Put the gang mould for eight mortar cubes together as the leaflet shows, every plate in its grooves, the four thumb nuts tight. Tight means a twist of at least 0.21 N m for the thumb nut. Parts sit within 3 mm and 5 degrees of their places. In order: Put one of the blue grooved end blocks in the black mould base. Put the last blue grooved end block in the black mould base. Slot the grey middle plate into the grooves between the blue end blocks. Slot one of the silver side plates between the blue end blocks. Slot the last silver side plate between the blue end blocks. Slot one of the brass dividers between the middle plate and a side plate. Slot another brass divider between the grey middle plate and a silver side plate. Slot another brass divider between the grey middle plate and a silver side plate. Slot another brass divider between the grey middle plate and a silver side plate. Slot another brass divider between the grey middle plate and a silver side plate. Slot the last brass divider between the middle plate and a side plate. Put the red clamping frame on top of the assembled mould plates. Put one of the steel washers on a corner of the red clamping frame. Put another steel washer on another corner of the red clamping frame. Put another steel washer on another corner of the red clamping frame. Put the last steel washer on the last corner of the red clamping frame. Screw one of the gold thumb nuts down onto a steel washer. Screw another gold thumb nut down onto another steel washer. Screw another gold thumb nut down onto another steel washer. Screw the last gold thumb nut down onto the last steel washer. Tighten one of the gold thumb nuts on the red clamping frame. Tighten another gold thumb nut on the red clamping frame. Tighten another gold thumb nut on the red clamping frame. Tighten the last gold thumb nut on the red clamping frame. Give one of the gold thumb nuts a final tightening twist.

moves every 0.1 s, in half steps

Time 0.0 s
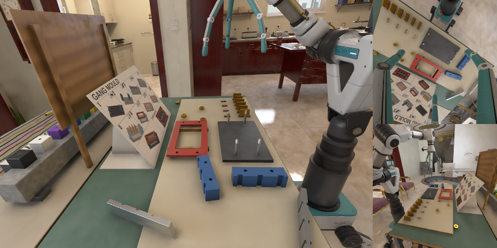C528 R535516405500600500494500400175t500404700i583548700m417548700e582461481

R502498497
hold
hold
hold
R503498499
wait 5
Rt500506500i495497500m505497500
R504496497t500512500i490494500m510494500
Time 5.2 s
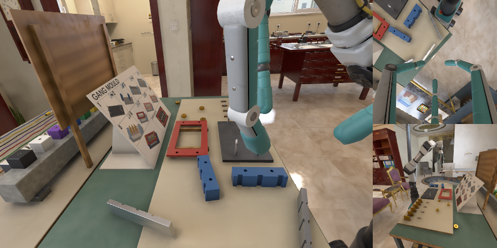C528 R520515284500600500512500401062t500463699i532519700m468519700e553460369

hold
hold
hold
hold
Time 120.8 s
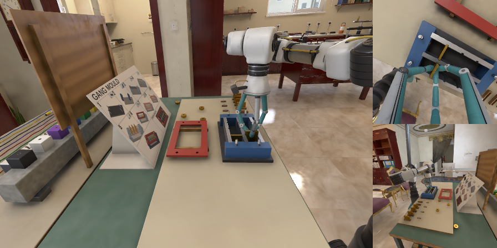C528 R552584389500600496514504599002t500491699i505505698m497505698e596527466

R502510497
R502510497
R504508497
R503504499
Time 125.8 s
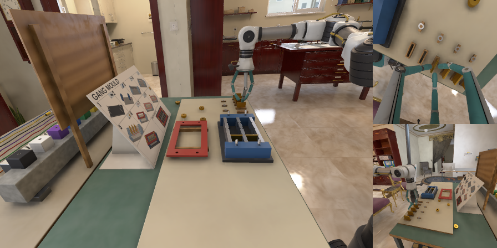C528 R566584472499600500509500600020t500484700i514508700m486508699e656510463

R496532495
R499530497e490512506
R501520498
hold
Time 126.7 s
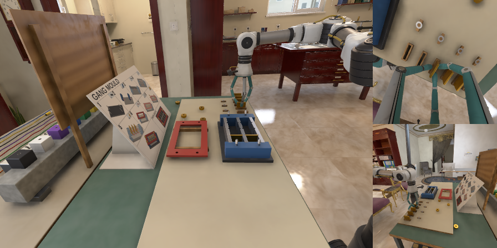C528 R565590472500600500509500600015t500487700i512507700m488507699e654511464

Rt500505500i495497500m504498500
Rt500505500i495497500m504498500
Rt500501500i499499500m504498500
Rm504497500
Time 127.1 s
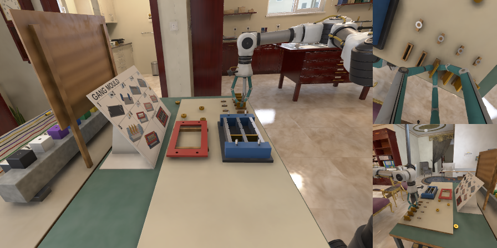C528 R565591472500600500509500600008t500489700i508506700m491506700e655512464

Rm504497500
Rm505497499
Rt500502499i498499499m501498499
Rt500508497i491494496m508494496
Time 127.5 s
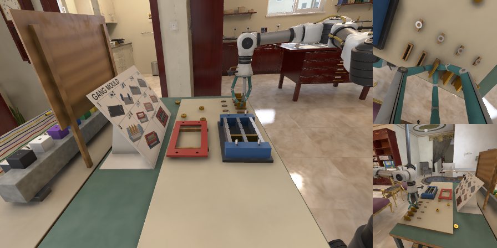C528 R565591472500600500509500600006t500488700i508505700m495505700e655512464

Rt500514495i484490493m515490493
Rt500518493i480488490m520487490
hold
hold
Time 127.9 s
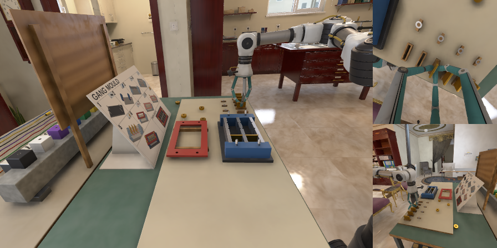C528 R565591472500600500509500600002t500490699i505504698m497504699e655512464

hold
R502482497
R502464497
R500436491
R498416483500502500500
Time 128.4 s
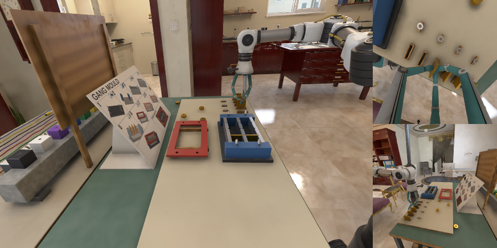C528 R565586471500600500509500600002t500490699i505504698m497504699e655511464

R488408459
R480410434e470500508
R470428405498500499500e458504513
R464448388e445510517
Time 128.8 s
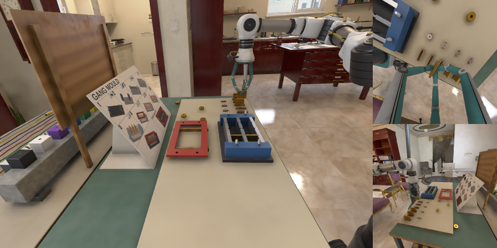C528 R562572463499600500510500600002t500490699i505504698m497504699e651510465

R459470376e436512519
R459484372497502501500e424516517
R458492371
R459494369
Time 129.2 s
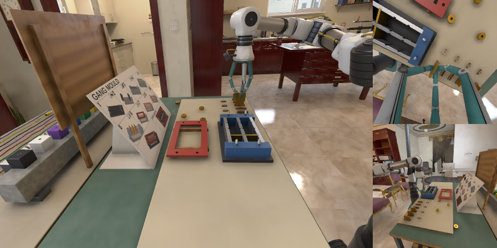C528 R556569444499600499510501599002t500490699i505504698m497504699e639512468

R457496368
R459498369
R459502372497502501500
R461506377
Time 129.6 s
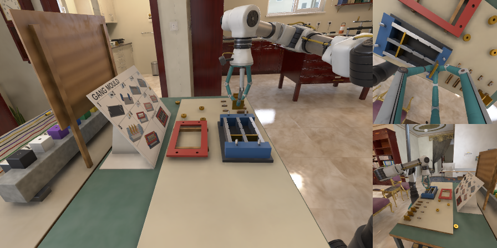C528 R548569423499600499511502599002t500490699i505504698m497504699e619518469

R467512392
R471518408
R482524435497500501500
R489526457
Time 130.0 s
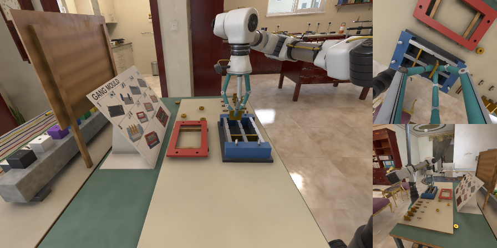C528 R541572404499600498511502599002t500490699i505504698m497504699e600525467

R497520477
hold
hold
hold
